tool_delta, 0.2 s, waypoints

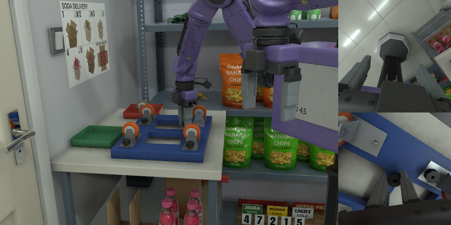R 47 381 1168, 0 100 0, 48 0 -88, 25. L 185 183 634, 0 100 0, -48 0 88, 94. Base. Camera 447, -1 28 96, 100 3 0

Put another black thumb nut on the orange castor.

R520494474501500441475 L499500500 B501500499
